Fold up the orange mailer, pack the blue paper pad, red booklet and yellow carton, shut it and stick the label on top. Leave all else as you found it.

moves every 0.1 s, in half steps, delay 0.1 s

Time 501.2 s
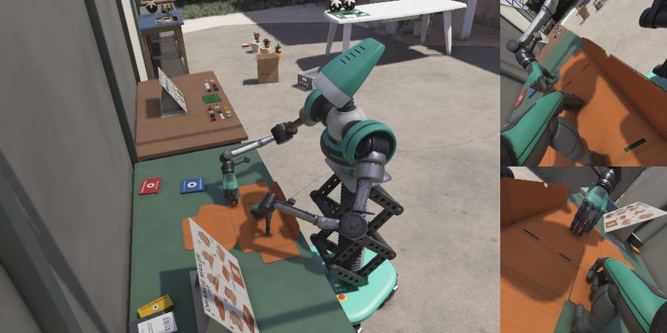C532 R462779626502599487518487402031t516515607i516579607m506544574r490540566l479539560e523729697 L495775577490600499524502403096t515507623i521394624m505396626r488393622l472396602e577735517

hold
Lt502500501m500497502
hold
Lm500496501
hold
Rt500505498 Lt502501499m500495501
Lt502502499
Lm500495501
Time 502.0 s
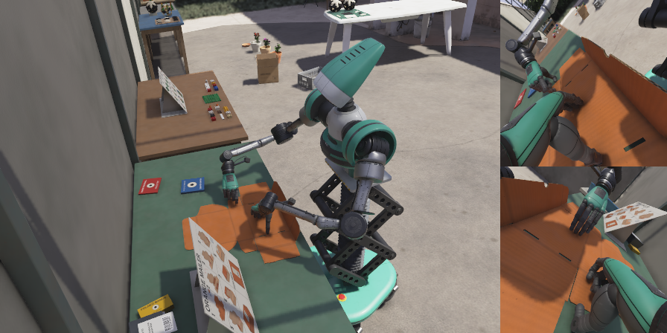C532 R462779626502599487518487402031t516515607i516579607m506544574r490540566l479539560e523729698 L495776577491600499523501403096t516506624i521394624m504396625r488393622l472396602e577734517

hold
Rt500504499 Lm500494501
hold
Lm500493502
hold
Rt500503499
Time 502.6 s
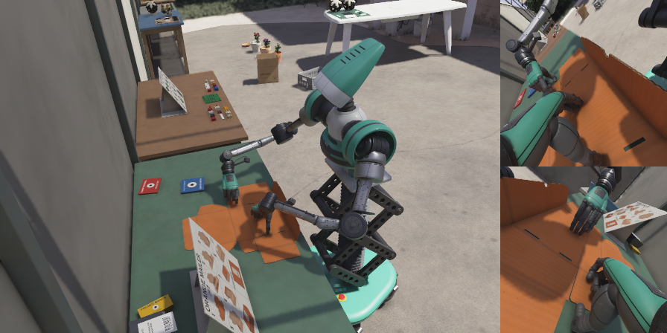C532 R462779626502599487518487402030t516516607i516579607m506544574r490540566l479539560e523729698 L495776577491600499523501403096t516507623i521394624m504395625r488393622l472396602e577734517

Lm500492501
hold
hold
R499506488490498495500 Lt500501500m500491500
R493498490475496492500
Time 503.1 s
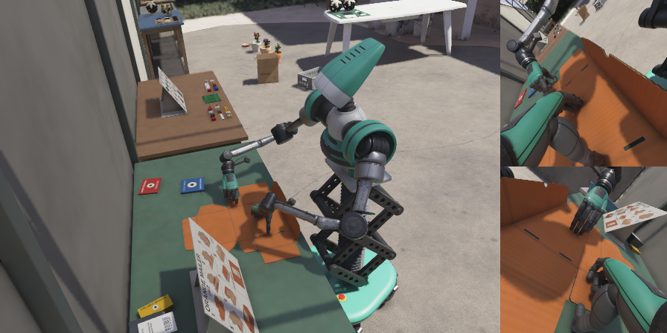C532 R462779626502599487518487402030t515516607i516579607m506544574r490540566l479539560e523729697 L495776577490600499523502403096t517508623i521394624m504395626r488393622l472396602e577734517

R491492493463496491500
R494490496459498489500t499503499 Lt499501500
R496488496459498489500 Lm500491500
R498484496459498489500
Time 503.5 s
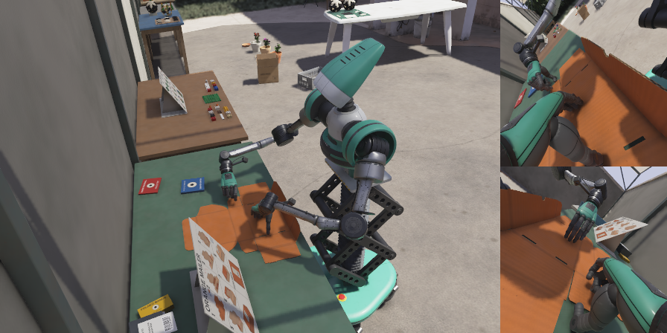C532 R461777626508594467518466408031t518516607i516579607m506544574r490540566l479539560e524731696 L495776577491600499524501403096t517507624i521394624m504395626r488393622l472396602e577734517

R498480494463500491500t498503499
R497476490469500492500t498502499 Lt498500499m500490499
R499472488475500494500 Lt498501499
R501472484482500495500
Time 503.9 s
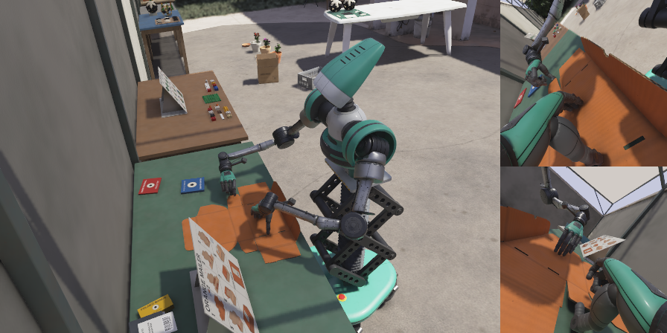C532 R461771626513582444516443420030t517517607i516579607m506544574r490540566l479539560e525733693 L495776576491600499524501403096t517507624i521394624m504394625r488393622l472396602e577734517

R500472478488500495500t498501500e500500500 Lt498500500
R500472472492498497500
R500474468494498496500t499499500
R501476464494500498500 Lt498500500
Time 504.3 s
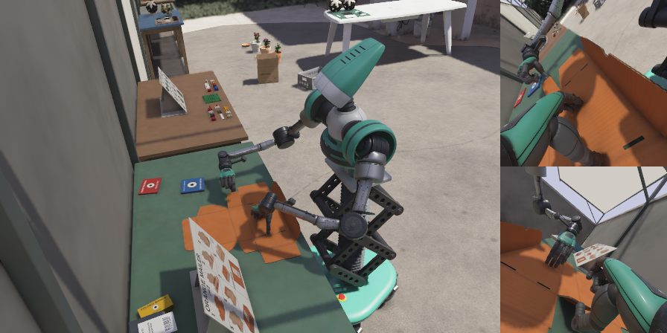C532 R462764622515576437515435425029t515518606i516579607m506544574r490540566l479539560e525733693 L495776576491600498524501403096t516507623i521394624m504394625r488393622l472396602e577734517

R501480462494502498500 Lm500491501
R501488460t500499500 Lt497500500
R497498462500500498500t500499500
R493508464504500500500t500499500
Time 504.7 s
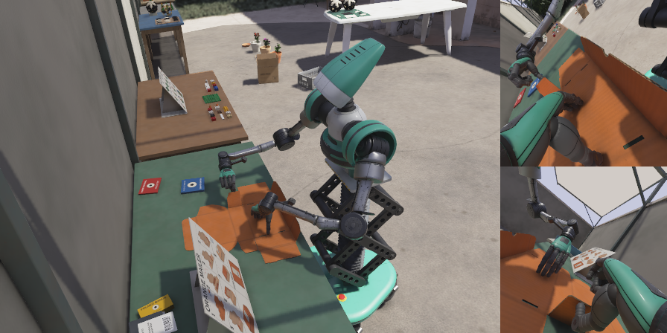C532 R463760614515574434514432428030t515517607i516579607m506544574r490540566l479539560e525734690 L495776576491600498524501403096t517506623i521394624m504393625r488393622l472396602e577734517

R488518473510500503500t500499500
R485522483518500505500t500499500
R485520493516500503500
R490512499508500501500
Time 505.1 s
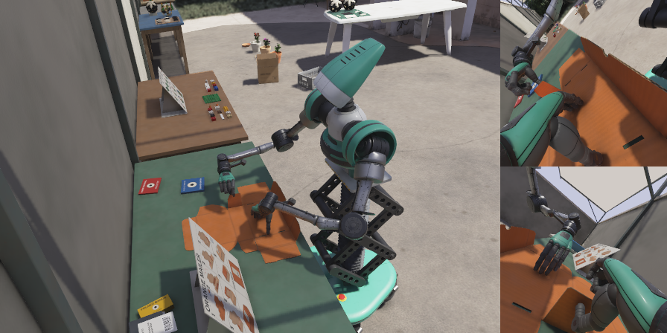C532 R462762608514579440515438423031t515516607i516579607m506544574r490540566l479539560e523733687 L495776576491600499524501403096t516506624i521394624m504393625r488393622l472396602e577734517

Rt501499500 Lt497500500m501491500
hold
Lt496500500
hold
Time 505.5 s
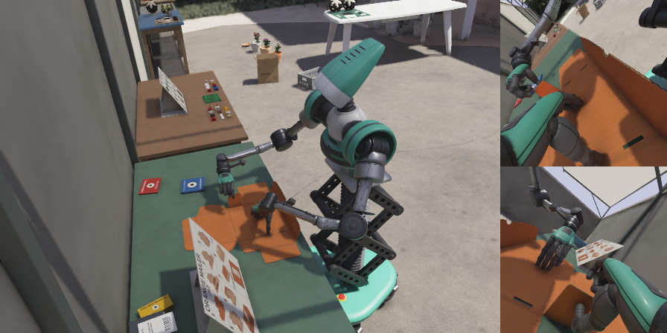C532 R461763608514581443516441421032t516515607i516579607m506544574r490540566l479539560e522733687 L495776576491600499524501403096t516506624i521394624m504393625r488393622l472396602e577734517

hold
R496506498
Rt500501500
hold
hold
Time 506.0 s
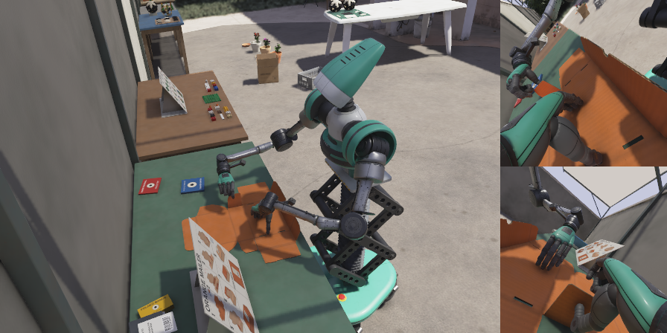C532 R461764608514581443516441421031t516515607i516579607m506544574r490540566l479539560e522733687 L495776576491600498524501403096t516506624i521394624m504393625r488393622l472396602e577734517

Lm502492500
hold
hold
Rt500501499
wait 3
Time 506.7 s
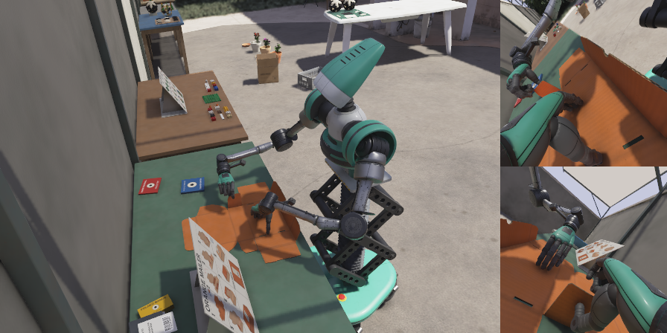C532 R461764608514581443516441421030t516516607i516579607m506544574r490540566l479539560e522733687 L495776576491600498524501403096t516506624i521394624m504393625r488393622l472396602e577734517

Lm502493500
Lt495501499
Rt500499500
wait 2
Rt499499500
hold
Lm502494501
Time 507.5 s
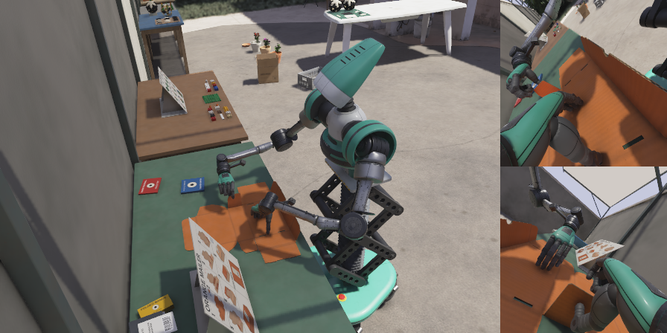C532 R461764608514581443516441421031t516515607i516579607m506544574r490540566l479539560e522733687 L495776576491600498525501403096t516506623i521394624m504393625r488393622l472396602e577734517

hold
hold
hold
Rt500501500
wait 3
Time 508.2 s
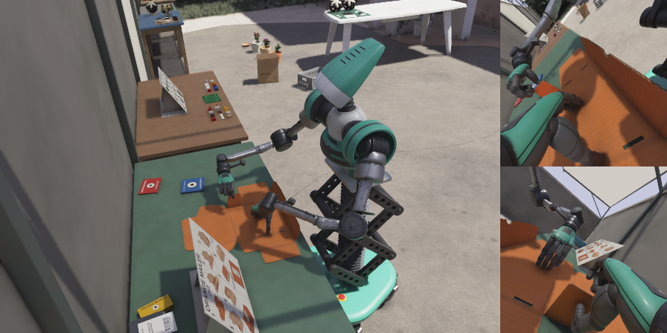C532 R461764608514581443516441421031t515515607i516579607m506544574r490540566l479539560e522733687 L495776576491600498525501403096t516506623i521394624m504393625r488393622l472396602e577734517

hold
Rt501500499
hold
Lt496500500
Lm502495501
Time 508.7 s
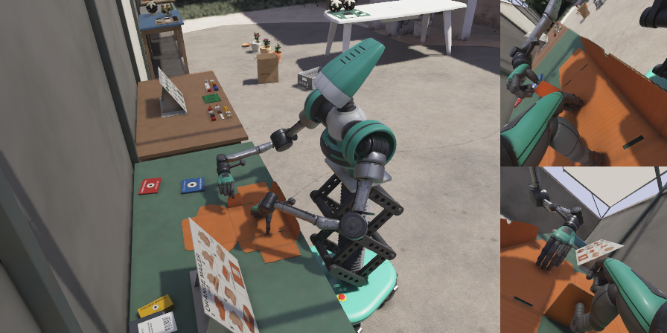C532 R461764608514581443516441421031t516516607i516579607m506544574r490540566l479539560e522733687 L495776577491600498525501403096t516506623i521394624m504393625r488393622l472396602e577734517

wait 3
Rt499500499 Lm502495502
hold
hold
Lm502496501
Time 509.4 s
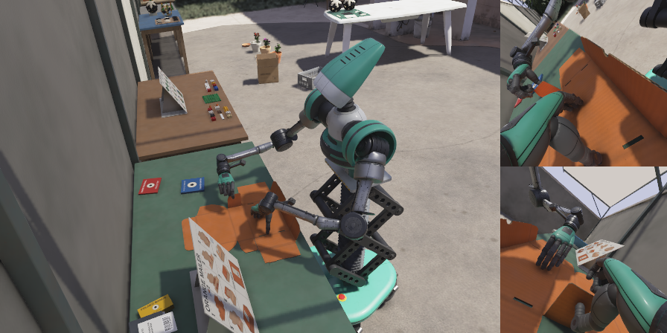C532 R461764608514581443516441421030t516516607i516579607m506544574r490540566l479539560e522733687 L495775577491600499524501403096t515506624i521394624m504393626r488393622l472396602e577734517

Rt500499500 Lt497501500
hold
Ri500498500
R496504500510500499500i500495500
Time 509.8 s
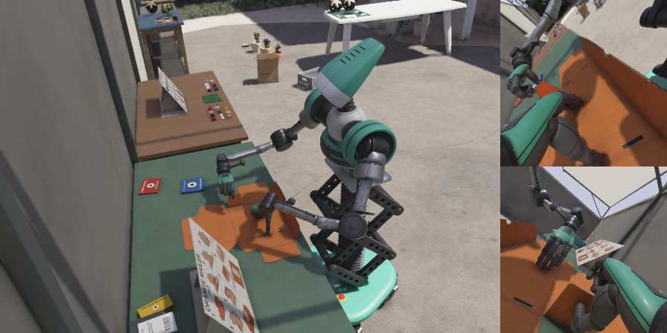C532 R461764608514581443516441421031t516516607i516579607m506544574r490540566l479539560e522733687 L495775577491600499524501403096t515505624i521394624m504393626r488393622l472396602e577734517

R494506500520498501500
R494506498526498502500i500495500 Lm502497500
R494506498528498502500i501495500
R494506500528498502500i501495500 Lt498502499
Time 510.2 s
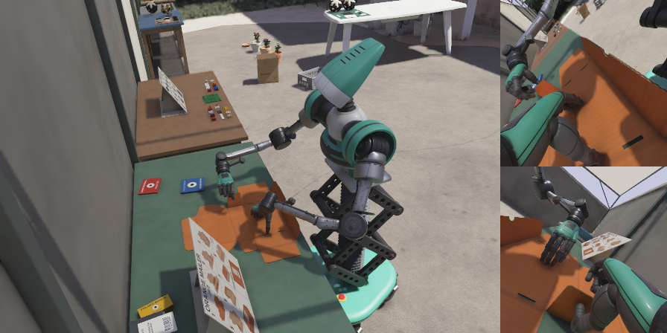C532 R461765609513589456517454413028t516515607i516573608m506544574r490540566l479539560e520731687 L495776577491600498524501403096t515505624i521394624m504393625r488393622l472396602e577734517

R494506500528498502500i501495500
R494506498528498502500i500495500 Lm502497502
R494506498528498502500i500495500 Lt498501500
R494506498528496502500i500495500 Lm502498502
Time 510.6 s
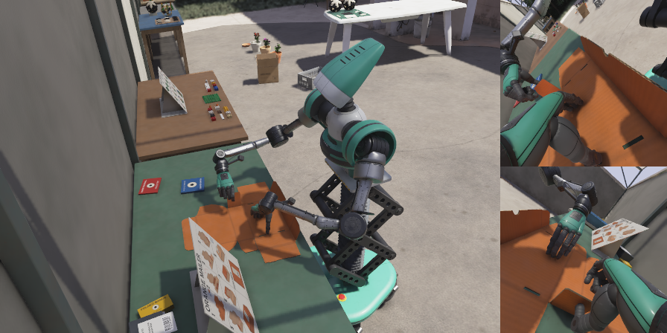C532 R461766610512596476519474405025t516515607i517567608m506544574r490540566l479539560e517727687 L495776577491600498524500403096t515506624i521394624m504393624r488393622l472396602e577734517

R494506498528496502500i501495500
R496506498528498502500i501495500
R496506498526498502500i501495500
R496506500518498503500i500495500e487484493
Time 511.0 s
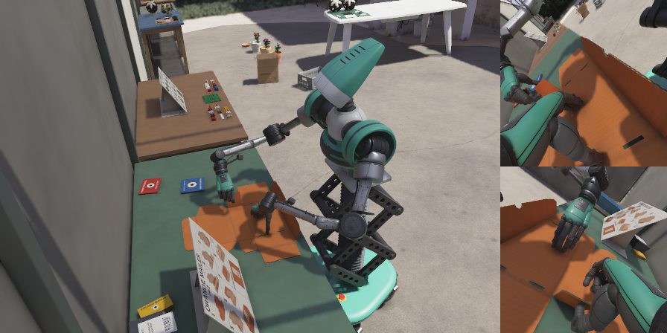C532 R460767611511599497521494402022t516515607i518561608m506544574r490540566l479539560e513723684 L495776577491600498524500403096t515506624i521394624m504393625r488393622l472396602e577734517

R494504502508500501500i500495500 Lm503498502
Ri500495500 Lt499502499
R496502502i501495500 Lm503499502
R496502502i501495500
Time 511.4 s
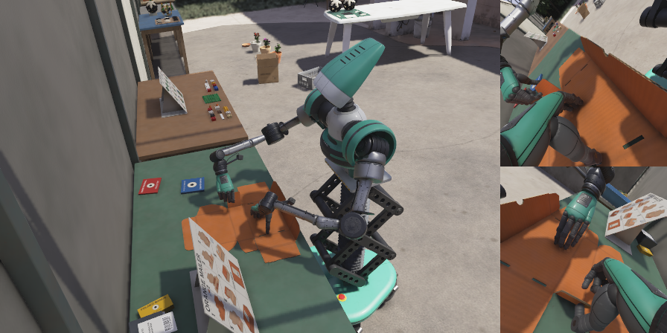C532 R460767611510600503522500402019t516515607i519555608m506544574r490540566l479539560e512721683 L495776577491600498524500403096t516506624i521394624m504393625r488393622l472396602e577734517

R496502502t500505500i500497498m500500499r500500499l500500499
R496504502t501512498i502492494m500500497r500500497l501500498
Rt502519495i503487489l501500497 Lm502500503
Rt502519494i502486489m500500497r500500497
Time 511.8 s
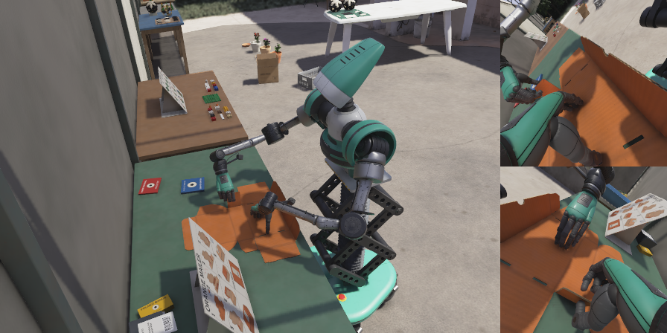C532 R460768612510600502522500402008t516523606i521548604m506544572r490540565l479539558e512721684 L495776577491600498524501403096t516506623i521394624m504393625r488393622l472396602e577734517

R496502498t502514495i502490494m500500497r500500497l501500497
Rt502519492i503487493m500500497r500500497 Lm502500502
Rt502519490i503485491m500500497r500500497l501500498
Rt502518488i504484488m500500497r500500497l500500498
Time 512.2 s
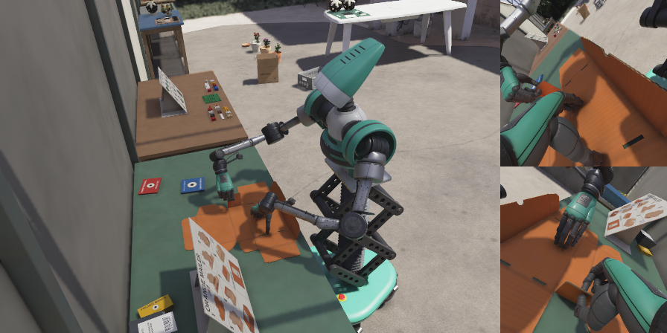C532 R460767612509600502522500402000t517532608i520546604m506544569r490540561l479539555e512721684 L495775577491600499524501403096t516506623i521394624m504393626r488393622l472396602e577734517

Ri504483486m500500497l500500498
hold
Rm500500497r500501498l500501498 Lm502501502
hold
Lm502501501
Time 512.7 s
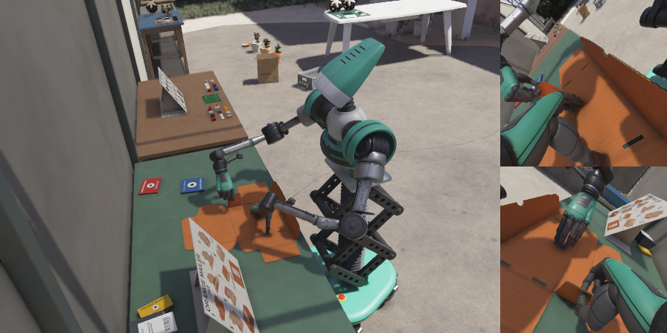C532 R460767612509600502522500402000t517532608i520546605m506544565r491540558l479539553e511721684 L495776577491600499524501403096t516506623i521394624m504393626r488393622l472396602e577734517

Ri504483486m500501499r499501499l500501499
hold
hold
Rr500502499l500501499 Lm502502502
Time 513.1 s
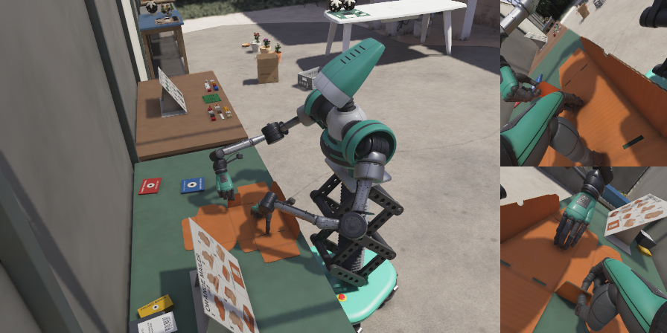C532 R460767612509600502522500402000t517533608i520546605m506545563r490542556l478541551e511721684 L495776577491600498524500403096t515506623i521394624m504393625r488393622l472396602e577734517

hold
Lt500502500
hold
Lm503502503
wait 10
Lt500501500m502503503
hold
Lt500502499
hold
Rt501517487i504483485
